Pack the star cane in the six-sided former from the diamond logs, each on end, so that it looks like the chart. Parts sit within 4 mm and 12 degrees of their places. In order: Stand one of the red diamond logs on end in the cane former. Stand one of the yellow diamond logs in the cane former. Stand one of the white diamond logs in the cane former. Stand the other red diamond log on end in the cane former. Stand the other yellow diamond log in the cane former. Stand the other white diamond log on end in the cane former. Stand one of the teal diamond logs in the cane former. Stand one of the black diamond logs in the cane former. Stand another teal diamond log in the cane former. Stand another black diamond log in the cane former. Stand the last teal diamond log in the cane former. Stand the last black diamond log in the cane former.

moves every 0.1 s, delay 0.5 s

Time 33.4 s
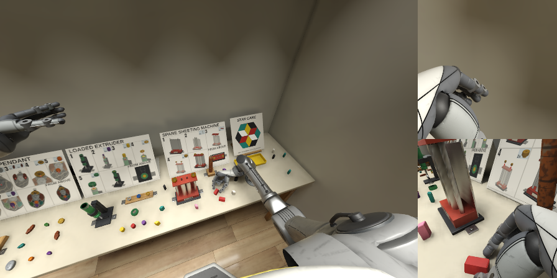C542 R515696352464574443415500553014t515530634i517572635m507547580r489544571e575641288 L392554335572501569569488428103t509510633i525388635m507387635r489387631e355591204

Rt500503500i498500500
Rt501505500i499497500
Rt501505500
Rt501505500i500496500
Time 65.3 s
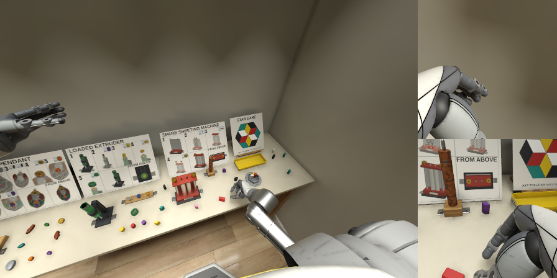C542 R533685339447585504516506598009t516533634i517568635m507547580r489543571e599640235 L391554335572501569569488428103t509510633i525388635m507387635r489387631e355591205

hold
hold
hold
R497502501t500497500i500504500
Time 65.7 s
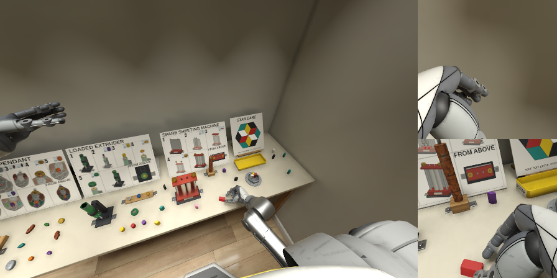C542 R527691337435576505521511597009t516533634i517568635m507547580r489543571e592642230 L391554335572501569569488428103t509510633i525388635m507387635r489387631e355591205

R494505503t500496500
R494507502
R496508501
R498508500
R500507499
R500504499
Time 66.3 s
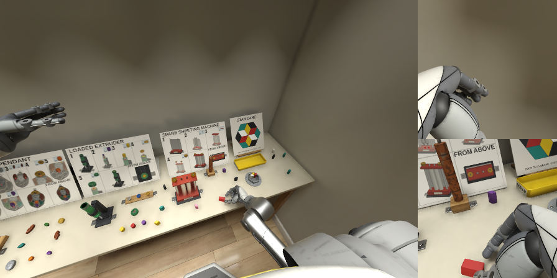C542 R526692337436576506521511597011t515531634i517570635m507547580r489543571e591642230 L391554335572501569569488428103t509510633i525388635m507387635r489387631e355591205

hold
Ri499501500
hold
Rt500503500i499500500
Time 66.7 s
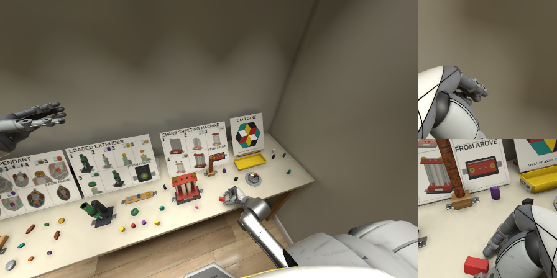C542 R525695338436576506521511597015t515529634i517572635m507547580r489543571e589644230 L391554335572501569569488428103t509510633i525388635m507387635r489387631e355591205

Rt501506500i500497501
hold
Rt501505500i500495500
R501501499t501504500i500493500
Rt500504500i500493500
Rt501504500i501493500
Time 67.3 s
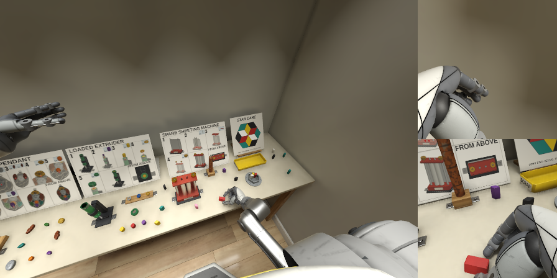C542 R524696338436576506521510597014t515529634i517572635m507547580r489543571e588644231 L391554335572501569569488428103t509510633i525388635m507387635r489387631e355591205

Rt501504499i501495498
Rt500508497i501492496m500500497r500501498
Rt501511496i501490496r500500497
R501499499t501510497i501491497m500500496r500500497
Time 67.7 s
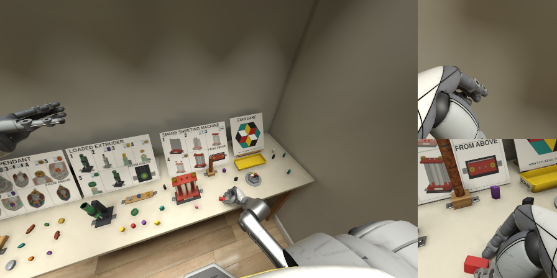C542 R524696338436576506521510597005t516536634i517567636m507547580r489543571e588644230 L391554335572501569569488428103t509510633i525388635m507387635r489387631e355591205

R501493500t500508498i501493498m500500497r500500497
R502486500t500505499i501496499m500500497r500500497
R502479501500500494500t500504499i500497499m500500497r500500497e504499505
R503477502498500488500m500500497r500501498e501501511
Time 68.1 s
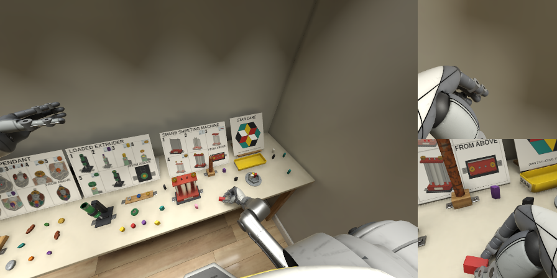C542 R524696338436576506521510597002t516537634i517564635m507547580r489544570e588644231 L391554335572501569569488428103t509510633i525388635m507387635r489387631e355591205

R505478505497499484500t500505498e498503517
R506481506497499483500t501506498i501495499e498504522
R507483507497499482500t501507498m500500499r500501499e498505527
R508485508497498481500t501508498i501493498m500501498r500501498e497504529
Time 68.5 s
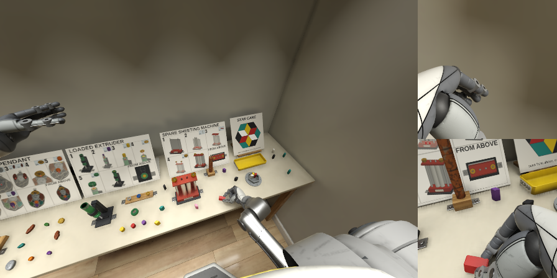C542 R525693338436576506521511597002t516537634i517563635m507547575r489544566e589644230 L391554335572501569569488428103t509510633i525388635m507387635r489387631e355591205

R509487508497498481500t501509497i501492497m500501497r500501498e495503531
R509489508497499481500t501510497i501491497r500501498e495502531
R510491508497498481500t501510497i501492497m500500498r500501498
R510492509497497481500t501510497m500500498
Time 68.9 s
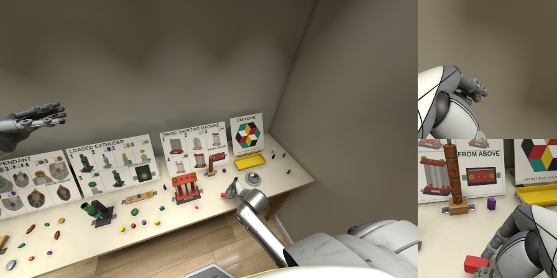C542 R527685339453588503523509597002t516537634i517564635m507547572r489545564e589645236 L391554335572501569569488428103t509510633i525388635m507387635r489387631e355591205

R510493509497495482500t501510497
R510493508497493483500
R510494507498491483500t501508498i501494499
R510495507499490484500t501507498i501495499
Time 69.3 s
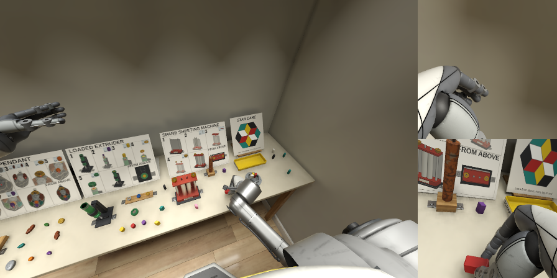C542 R531680343479598498523507597002t516537634i517563635m507548570r489546562e587646248 L391554335572501569569488428103t509510633i525388635m507387635r489387631e355591205

R510496507499489485500t500504499i500498499m500500502r500499501
R510497507500488485500t500504499i500497499m500499503r500499503
R510497506501488486500t500504499m500499504r500499503
R510497505501488487500t500504499
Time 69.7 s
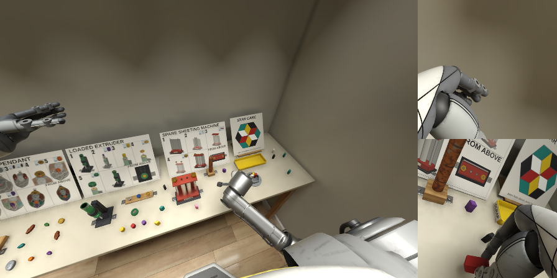C542 R537677346505600494518505598002t516537634i517563635m507548568r489547560e587645260 L391554335572501569569488428103t509510633i525388635m507387635r489387631e355591205

R510498505501487488500e517489514
R511499505502486488500
R511499505503486489500m500500501r500499501
R511499505503485489500
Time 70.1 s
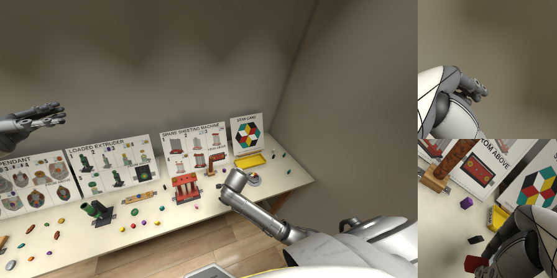C542 R542676349530595496503503600003t516537634i517564635m507548570r489546562e590643268 L392554335572501569569488428103t509510633i525388635m507387635r489387631e355591205

R511499504504485490500
R511499504504485491500
R512500504504484492500t500505499i501495499
R513500504505484492500t500505499
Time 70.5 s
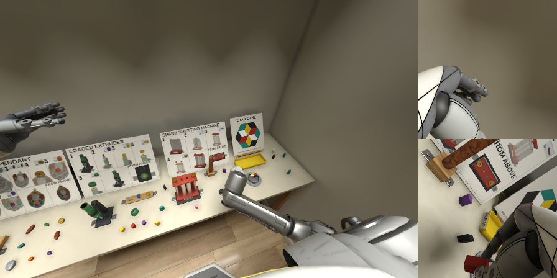C542 R546675352548588506484502599002t516537634i517564635m507547572r489545564e597638273 L392554335572501569569488428103t509510633i525388635m507387635r489387631e355591204

R513500503505484493500t500506498i501494498e527480502
R513500503505483494500t501507498i501494498m500500499r500501499
R513500504504483496500t500506498i500495498
R514500504504482497500t501507498i501494498m500501498
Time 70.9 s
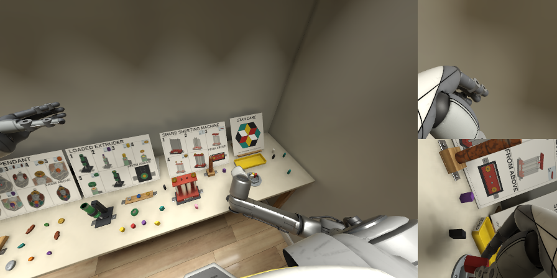C542 R551674355558579522463501593002t516537634i517564635m507547573r489544564e606633275 L391554335572501569569488428103t509510633i525388635m507387635r489387631e355591204

R514500504503482498500t501508497m500501498r500500498
R514501504502482499500t501509497i501493498m500501497r500501498
R515500505501481500500t501510497i501491497r500501498
R515500506501481501500t501510497e523468501
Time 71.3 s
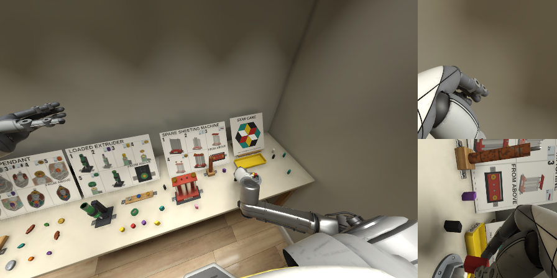C542 R556673358558569542441500581002t516537634i517563635m507547573r489545564e617625276 L391554335572501569569488428103t509510633i525388635m507387635r489387631e355591205

R514500505500481501500t500510497m500500499r500500499e519472500
R514501505500481501500t500510497e515478496
R514501505500481501500e511487490
R513501505500481501500e505500482
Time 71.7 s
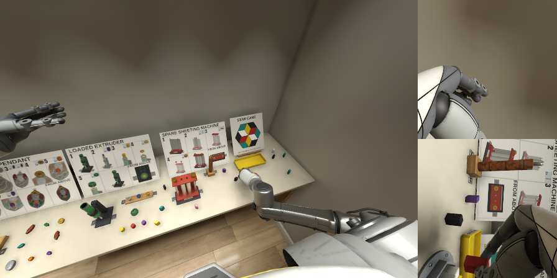C542 R561674361548565559422500563002t516538634i517563635m507548570r489546562e628614275 L391554335572501569569488428103t509510633i525388635m507387635r489387631e354591205

R511503504499481501500
R511504504499482500500
R510504502500486500500
R507503501500490501500
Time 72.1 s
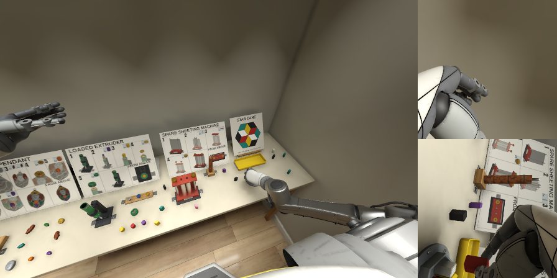C542 R565674364529564571408500538002t516538634i517563635m507549568r489546561e637602274 L391554335572501569569488428103t509510633i525388635m507387635r489387631e354591205

R503502500500494501500
Rt500508498i501493498
Rt500505499i500496499
Rt500504499i500497500m499499502r500499502
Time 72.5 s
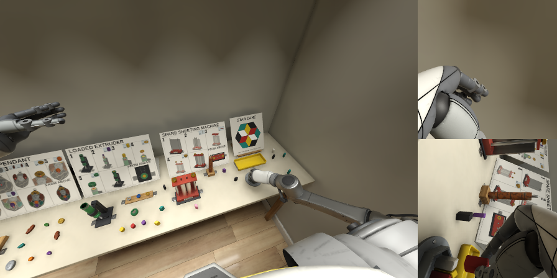C542 R569675366509565576401500511002t516538634i517563635m507549568r489546561e636606264 L391554335572501569569488428103t509510633i525388635m507387635r489387631e354591205

Rm499499503r500499503
R500503499m500499503r500499503
R499507499500501501500t500504499m500500503
R499508499
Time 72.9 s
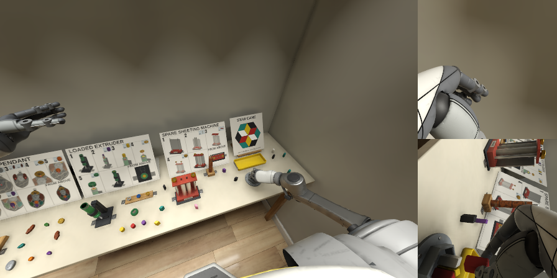C542 R571677366500565576400499501002t516538634i517563635m507549568r489546561e633612260 L391554335572501569569488428103t509510633i525388635m507387635r489387631e354591205

R500508499
R500509499
R500509499
R500509499
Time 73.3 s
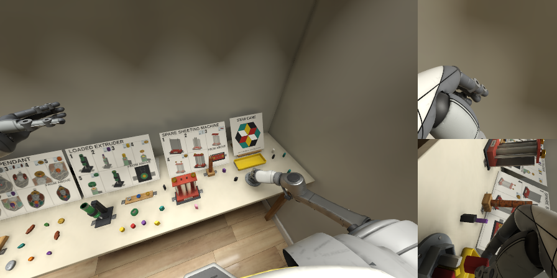C542 R571677366501565576400499501002t516537634i517564636m507547571r489545563e633612260 L391554335572501569569488428103t509510633i525388635m507387635r489387631e354591205

R500509499
R500510499
R500510499
R500508500
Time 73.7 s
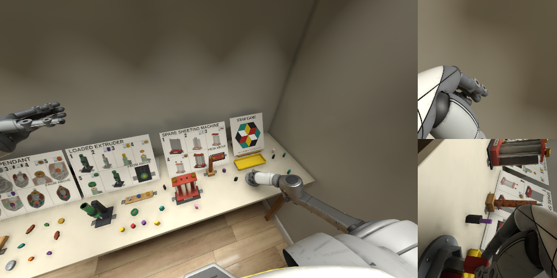C542 R570681366501565576400498502002t516537634i517564636m507548573r489545564e630616258 L391554335572501569569488428103t509510633i525388635m507387635r489387631e354591205

R500507500
R500506499
R501504499
R501502499
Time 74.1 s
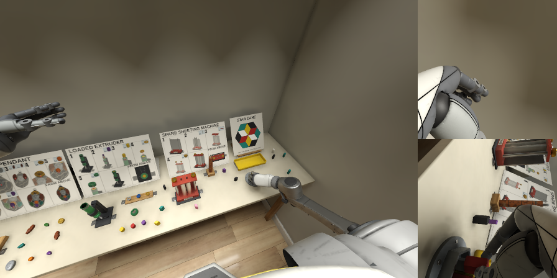C542 R570686366501565576400498502002t516537634i517564636m507548573r489545564e627620257 L391554335572501569569488428103t509510633i525388635m507387635r489387631e354591205

R500501499
hold
R500500499
hold
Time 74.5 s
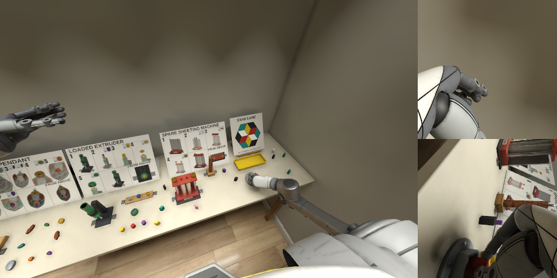C542 R570689366500565576400498502002t516537634i517564636m507548573r489545564e624623257 L391554335572501569569488428103t509510633i525388635m507387635r489387631e354591205

hold
Rt500503499i501497499r500500501
Rt500501500i500499500r500500501
Rt500499500i500501500r500500499
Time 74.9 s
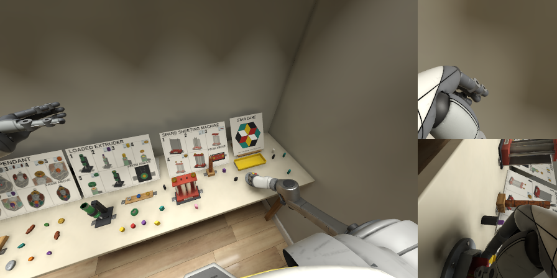C542 R570690367501565576400498502002t516537634i517564636m507548573r489545564e624623256 L391554335572501569569488428103t509510633i525388635m507387635r489387631e354591205

Rr500500499
Rt500499500i500501500
Rt500499500i500502500
Rt499497500i499503500
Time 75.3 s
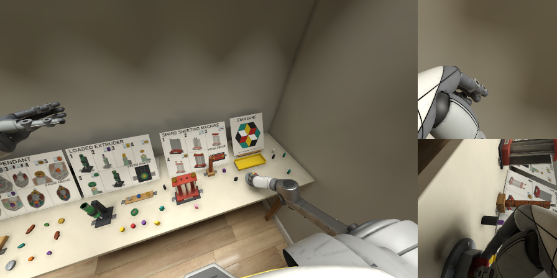C542 R570690367501565576400498502003t516537634i517564636m507548573r489545564e624623256 L391554335572501569569488428103t509510633i525388635m507387635r489387631e354591205

Ri499504500m500500501r500500501
Rm500499503r500499504
Rm500499504r500499505
Rm500499504r500499505
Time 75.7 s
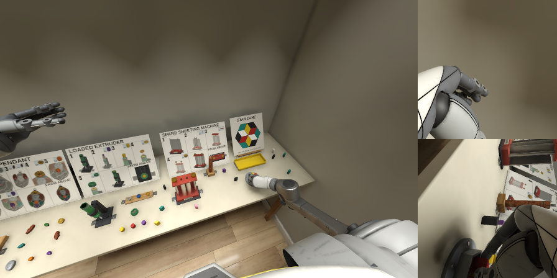C542 R570690366501565576400498502005t516536634i517565636m507548573r489545564e624623256 L391554335572501569569488428103t509510633i525388635m507387635r489387631e354591205

Ri500500499m500500502e496505498
Rm500500502r500500502e492508496
R500498499m500500502
R500494499
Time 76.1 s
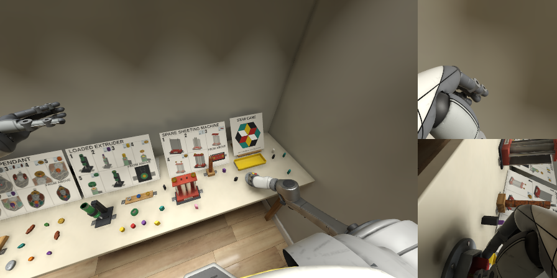C542 R570690366501565576400498502009t516533634i516568636m507547575r489544565e623623256 L391554335572501569569488428103t509510633i525388635m507387635r489387631e354591205

R500490499
R498486498499501501500
R492484496498503501500
R479486491498504500500
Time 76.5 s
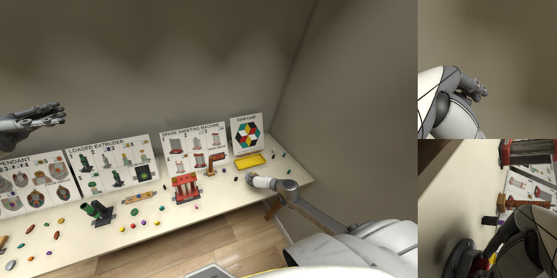C542 R570690366501565576400498502009t516533634i516569635m507547578r489544570e622625255 L391554335572501569569488428103t509510633i525388635m507387635r489387631e354591205

R467489486497505500500
R462492484497505501500
R466494484498505501500e512456562
R469495484497505500500e500473548
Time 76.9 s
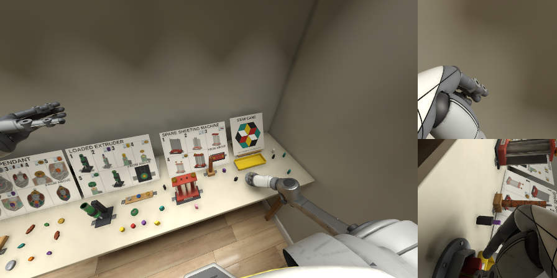C542 R570687366501565576400498503009t516533634i516569635m507547580r489544571e625622256 L391554335572501569569488428103t509510633i525388635m507387635r489387631e354591205

R465496481496505500500e490492535
R457496478496506500500e482507528
R452497476496507500500e476518523
R449497475496507500500e471526519
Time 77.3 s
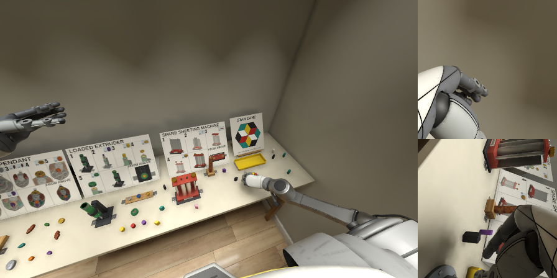C542 R557682362506568573401498510009t516533634i516569635m507547580r489544571e634607272 L391554335572501569569488428103t509510633i525388635m507387635r489387631e354591205

R448497476497507501500e466532514
R448497477497507501500
R449497477496506501500
R450498476496506501500
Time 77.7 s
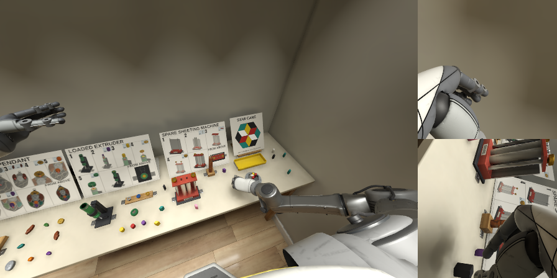C542 R542681354512571569402498519009t516533634i516569635m507547580r489544571e631602288 L391554335572501569569488428103t509510633i525388635m507387635r489387631e354591204

R450498476497507501500e451535501
R449498476497507501500e447533499
R449498477497507501500e445531495
R450499477497507502500e443528492
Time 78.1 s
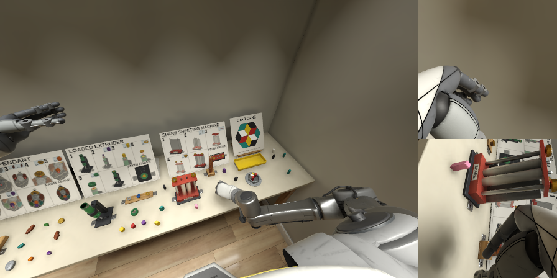C542 R521680344519575564405498530009t516533634i516569635m507547580r489544571e617615294 L391554335572501569569488428103t509510633i525388635m507387635r489387631e355591205

R450499476497507502500e443524490
R451500477497507502500e442520488
R451500477497507502500e442516486
R450500476496506502500e442510491
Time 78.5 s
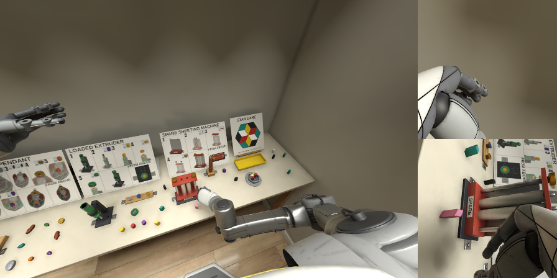C542 R499680334523579557408499539009t516533634i516569635m507547580r489544571e597630294 L392554335572501569569488428103t509510633i525388635m507387635r489387631e355591205

R450500477496507502500e442505491
R451501478497507502500e443503486
R452502477497507503500e445501481
R453503477497507503500e446495488
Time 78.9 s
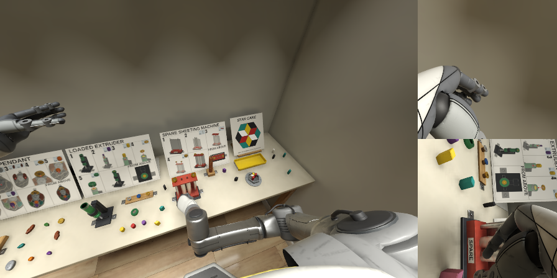C542 R477680324528582551413499549009t516533634i516569635m507547580r489544571e573641289 L392554335572501569569488428103t509510633i525388635m507387635r489387631e355591205

R460505481497507503500e454489500
R471508486497506503500e466488506
R485508493498504502500e480491506
R495504497
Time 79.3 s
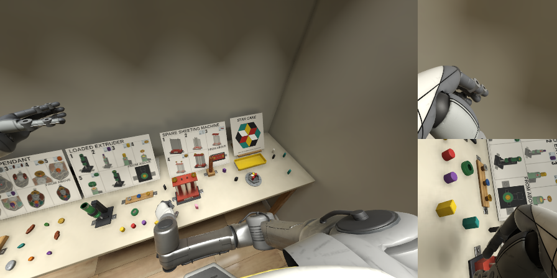C542 R456681314531585543419500558009t516533634i516569635m507547580r489544571e548644284 L392554335572501569569488428103t509510633i525388635m507387635r489387631e355591205

hold
hold
R501498500500500501500
R501500500
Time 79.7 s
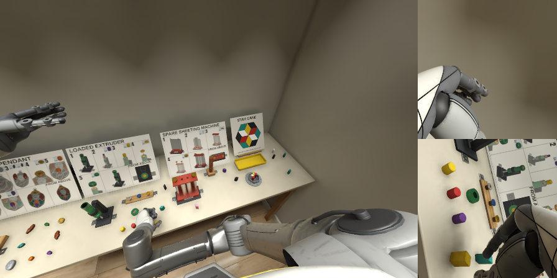C542 R438684306532587536425500566009t516533634i516569635m507547580r489544571e529640282 L392554335572501569569488428103t509510633i525388635m507387635r489387631e356591205

R502504500e500498506
R503507500e500497510
R502508501499500500500e499496509
R502509500e498496507
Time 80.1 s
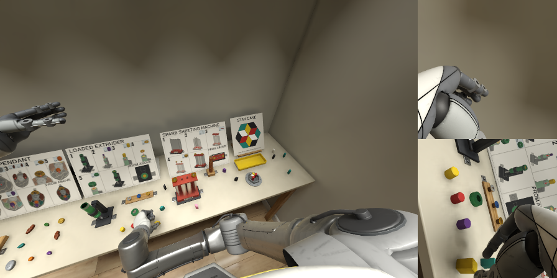C542 R437685305532588535426500567009t516533634i516569635m507547580r489544571e526640282 L392554335572501569569488428103t509510633i525388635m507387635r489387631e355591205

R501507500e498496507
R501505499e498497505
Re499498503
hold
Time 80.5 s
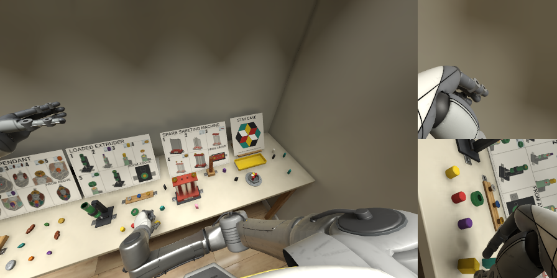C542 R437687305532588535426499567009t516533634i516569635m507547580r489544571e527639284 L392554335572501569569488428103t509510633i525388635m507387635r489387631e355591205

hold
Rt500503500i500498500
Rt501505500i500496500
Rt501505500
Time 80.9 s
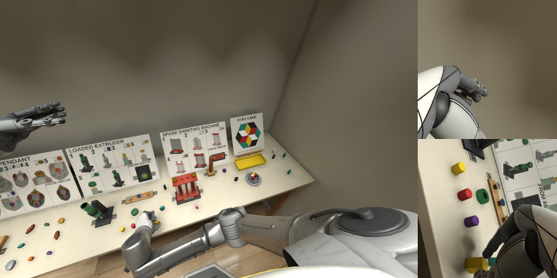C542 R437690305532588535426500567009t516533634i516569635m507547580r489544571e526638287 L392554335572501569569488428103t509510633i525388635m507387635r489387631e355591205

Rt501504500i501496500
Rt501504500i501496500
Rt500501500i500499500
Rt500505498i500496498m500500499r500500499
Rt501509497i501492497m500500497r500500497
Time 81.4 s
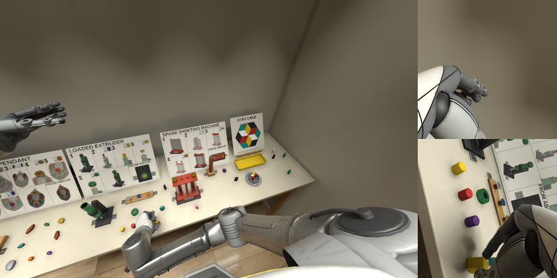C542 R437690305532588534426500567005t516535634i517567635m507547580r489544571e526638287 L392554335572501569569488428103t509510633i525388635m507387635r489387631e355591205

Rt501511496i502490496m500500496
Rt501510497r500500497
R502496500t501510497m500500497r500500497e499497505
R502490500t501510497i501490497m500500497r500500497e497493512
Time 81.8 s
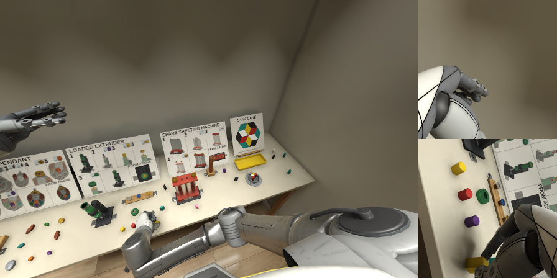C542 R437690305532588534426500567002t516538635i517565636m507547580r489544571e526638287 L392554335572501569569488428103t509510633i525388635m507387635r489387631e355591205

R505482501500498501500t501510497m500500497r500501497e501489523
R511475503500494500500t501510497m500500497r500501497e510489529
R523474508500489500500e526492531
R536478514500486500500t501510497m500500497r500501497e544492534
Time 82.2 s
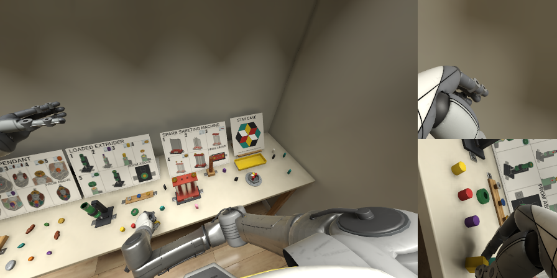C542 R437690305532588534426500567000t517539634i517564635m507547576r489544568e526638287 L392554335572501569569488428103t509510633i525388635m507387635r489387631e355591205

R546483519500484500500e555488536
R550487520500484499500t501510497m500501497r500501498e560484535
R551490521500485499500e562480531
R551492521500486500500e562475527
